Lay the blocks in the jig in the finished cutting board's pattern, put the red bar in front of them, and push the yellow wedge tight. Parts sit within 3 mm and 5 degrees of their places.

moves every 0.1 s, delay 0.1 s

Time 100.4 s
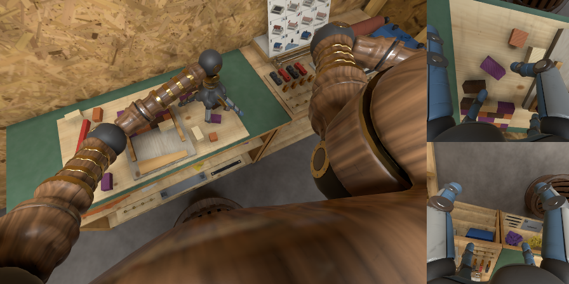C565 R663650311500600500400500509195t500390679i609500679m500609679r391500679e578590369 L492684375499600499487499401082t500551679i643500660m500449679r354500657e413627308

L500509499
hold
hold
hold
L499501497500502500500t500496499i502500498m500502500
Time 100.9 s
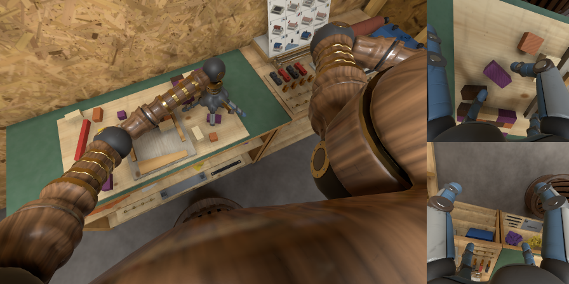C565 R663650311500600500400500509195t500390679i609500679m500609679r391500679e578590369 L494690376500600500491500400082t500551679i644500659m500449679r354500658e416630307

L499503496t500491499m500508500
L499504497t500487500m500511500
L500504498500501500500t500489500i502500498m500512500
L500509498t500497500m500504500
L500513498t500494498i501500499m500510497r501500501
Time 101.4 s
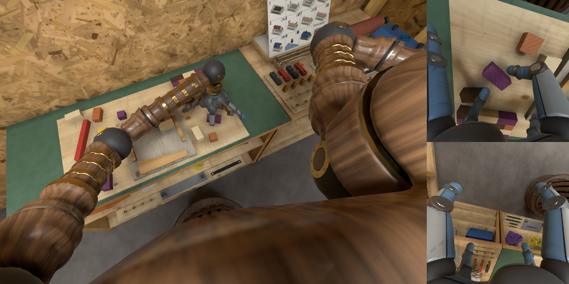C565 R663650311500600500400500509195t500390679i609500679m500609679r391500679e578590369 L494692375500600500489500401059t500538679i644500660m500459679r354500658e415631306

L499510499t500498500i503500497m500502500r500500499
L499503499t500497501i503500497m500503501
Lt500498499i503500497m500503499r499500499
Lt500488495i499500500m500518493r501500500
Lt500498499i504500497m500502499r496500496
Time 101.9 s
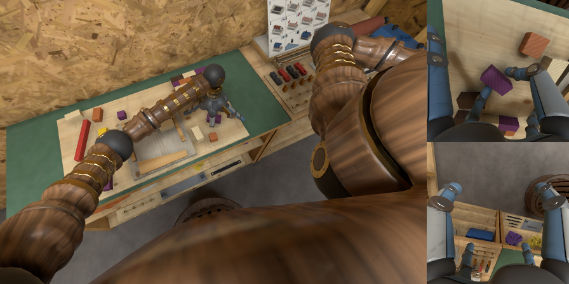C565 R663650311500600500400500509195t500390679i609500679m500609679r391500679e578590369 L494697375500600500489500401049t500534679i642500661m500465678r358500661e416632305

Lt500495499i502500498m500507498r498500498
Lt500505502i506500494m500495503r494500495
L499500499t500499500i503500498m500503500r496500497
L499501499t500494498i499500501m500509497r501500501
L500501499t500491496i495500504m500513494r507500506
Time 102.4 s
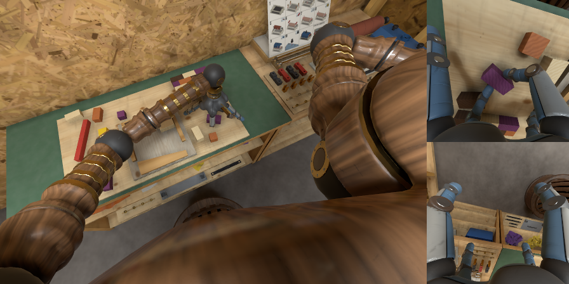C565 R663650311500600500400500509195t500390679i609500679m500609679r391500679e578590369 L494697375500600500489500401038t500530677i641500662m500472677r357500660e416632305

Lt500492497i492500506m500511495r509500507
Li492500506r509500507
Li493500505r507500505
Lt500493497i493500505m500511495r506500504
L499497499r503500502
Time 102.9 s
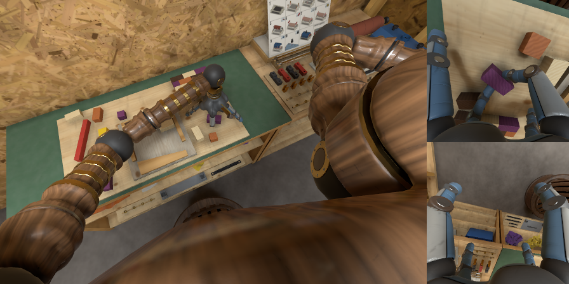C565 R663650311500600500400500509195t500390679i609500679m500609679r391500679e578590369 L494697375500600500489500401031t500526676i632500669m500476676r368500669e416632305

L499481498r503500502
L496465497500499500500t500492497i500500499r503500502e494489508
L483458493500496500500e484491504
L469462487500493500500i500500499r501500500e474497496
L456474482500491500500i494500503e460495491
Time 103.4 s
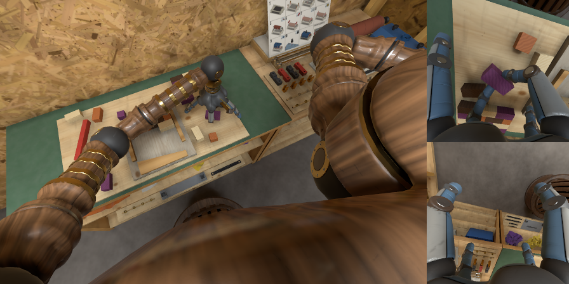C565 R663650311500600500400500509195t500390679i609500679m500609679r391500679e578590369 L491685374500600500491500400031t500526677i627500672m500476676r373500672e412630306

L449487479499489500500t500491496i491500505m500512495r501500500e447487491
L445495479499488500500i491500504r504500502e440477491
L445499478499488500500i494500503r506500503e442478486
L445500477498488500500i496500502m500513494e451490477
L446500477498488500500r504500502e454491475
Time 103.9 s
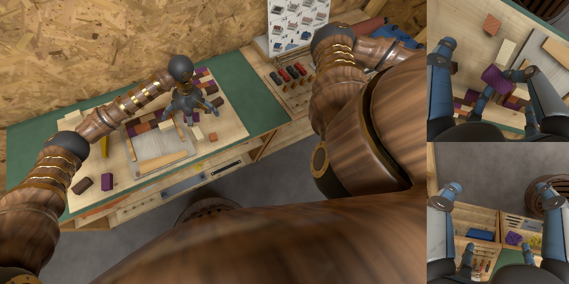C565 R664650311500600500400500509195t500390679i609500679m500609679r391500679e579590369 L465678364500600502511502401031t500526677i618500676m500475677r377500674e384623299

L445500477499488500500t500491496r504500502e457492471
L444500478499488501500e463498466
L446502477499489500500e468501463
L448504478499489500500e465490467
L457509482499490500500e471489473
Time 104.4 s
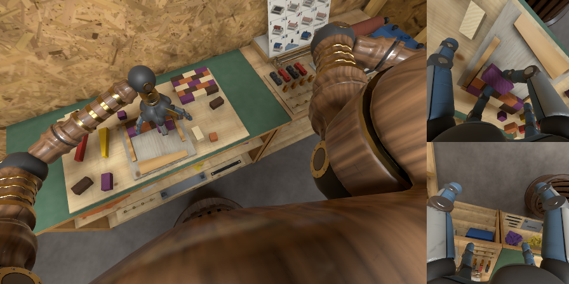C565 R664650311500600500400500509195t500390679i609500679m500609679r391500679e579590369 L436678352501600501533501406031t500526677i616500677m500476677r382500677e361622280

L469512488499493501500
L484509493499497501500
L495504497
hold
hold
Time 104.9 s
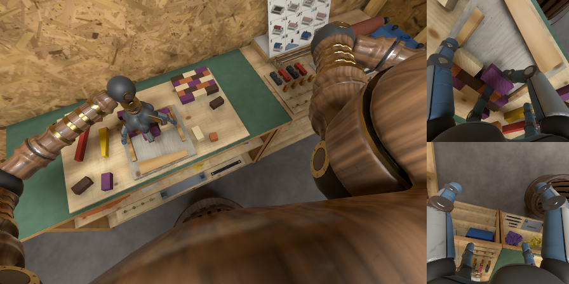C565 R664650311500600500400500509195t500390679i609500679m500609679r391500679e579590369 L423682347500600500543500410031t500526677i616500677m500476677r383500677e352620269

hold
L499510499501500500500t500492496m500511495r501500500
L499521500t500494497m500508496
L500521501501500500500t500495498m500506498r502500500
L500515501t500496498m500505498
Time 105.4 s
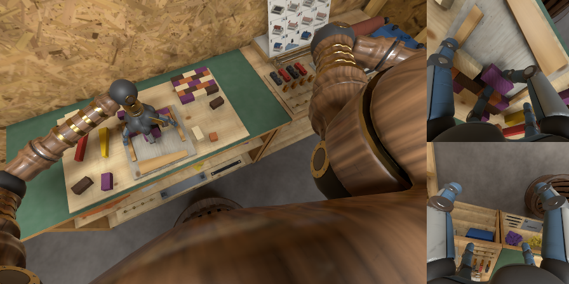C565 R664650311500600500400500509195t500390679i609500679m500609679r391500679e579590369 L423687347500600501542501409031t500526677i616500677m500475677r384500677e353622268

L502509501t500497499m500504499r499500500
L503504500t500498499i502500499r497500499
Li504500498m500504498r496500498
L500500499i506500497r495500498
Lt500498499i506500497m501503498r494500497
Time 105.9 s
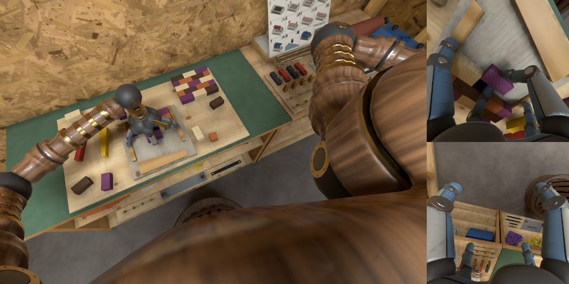C565 R664650311500600500400500509195t500390679i609500679m500609679r391500679e579590369 L423692348500600501543501410032t500526678i617500676m500474678r382500676e355624268

Li505500497m501503499r495500497
Lt500499499m501502499
L500499497501500500500t500499500i499500501m500501500r501500501
L500498495502500501500t500501500i497500502m499500500r503500502e498497499
L500496494506500503500t500501500m500499500r503500502e496497496
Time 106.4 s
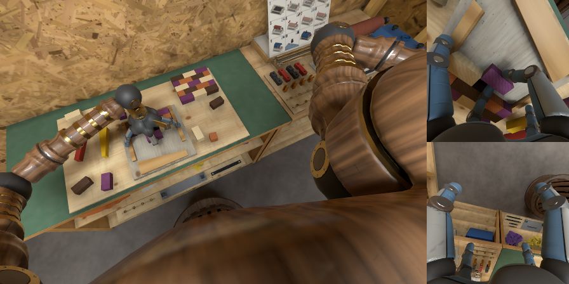C565 R664650311500600500400500509195t500390679i609500679m500609679r391500679e579590369 L424692348500600502543502410033t500527678i624500673m500474678r376500673e355624268

L501495494510500505500t500502500m500498500e495500492
L501495495514499506500t500503500m500497500e495502489
L501495497516500507500m500497500
L498496502515500507500t500502500i501500499r498500499
L495498509513500506500t500502500i513500492m500497500r487500492
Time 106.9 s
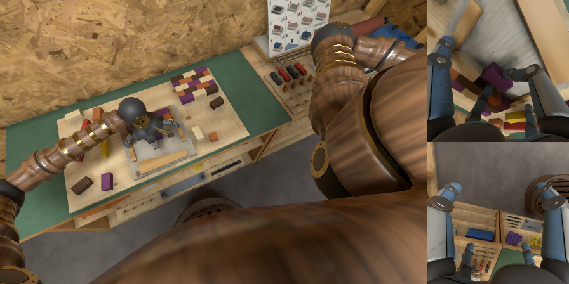C565 R664650311500600500400500509195t500390679i609500679m500609679r391500679e579590369 L424690346490597521542524412040t500530678i621500675m500471678r379500675e352624263

L493501516511500505500t500502501i516500490m500497501r484500490
L492502519509500504500t500502501i514500491r486500491
L494501514505500502500i508500495
L497500507503500501500
Lr499500499
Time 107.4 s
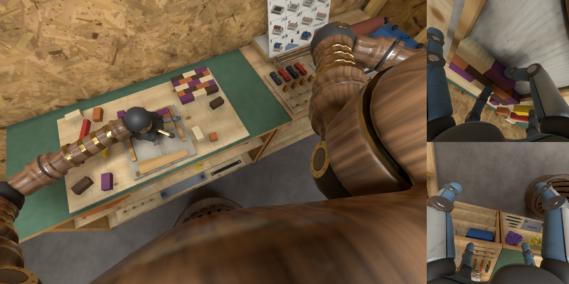C565 R664650311500600500400500509195t500390679i609500679m500609679r391500679e579590369 L420690355482591538539542418046t500534679i638500664m500468679r362500665e352625262

hold
hold
L499500499t500498499
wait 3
L499500500
Lt500498499e499497503
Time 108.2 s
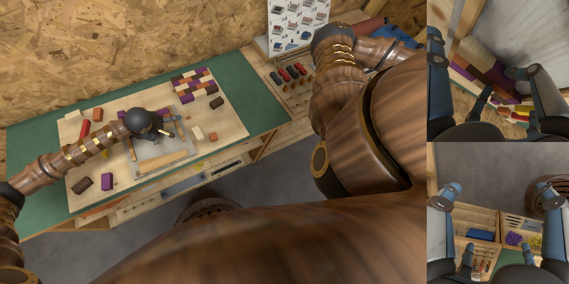C565 R664650311500600500400500509195t500390679i609500679m500609679r391500679e579590369 L420690356482590539539543419046t500534679i639500664m500468679r362500664e352625262

hold
hold
L501499495
L502495492500500500500
L499480494t500499500i500500499
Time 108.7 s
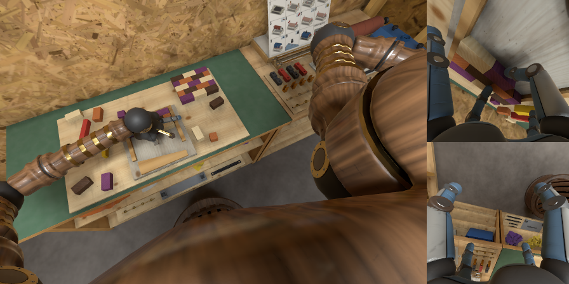C565 R664650311500600500400500509195t500390679i609500679m500609679r391500679e579590369 L421690355482590539539543419045t500532678i639500664m500468679r362500664e352624262

L491467499499500500500t500501501i504500496r496500497e491486504
L471471505497499498500m500499500r494500496e484480497
L451484510494499497500i505500496r494500495e480479487
L441493513493499496500t500501500e480480484
L440497514494499496500i504500497r498500498e483481486
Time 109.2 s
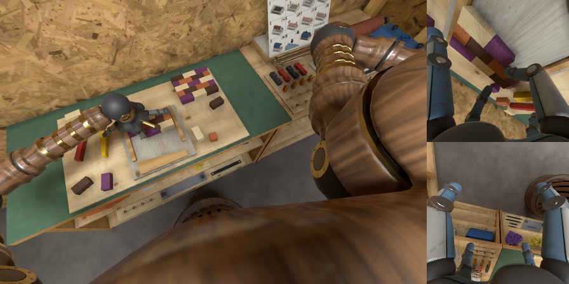C565 R664650311500600500400500509195t500390679i609500679m500609679r391500679e579590369 L406679357484593534541537417047t500533679i638500665m500467679r356500660e345617260

L440498514494499497500i505500496r496500496e486483489
L440498513494498497500i505500496r496500496e488483493
L441499513494498497500i505500496r496500496e490484497
L441499513494499497500r496500496e493485501
L440499513494499497500i502500498e495486505
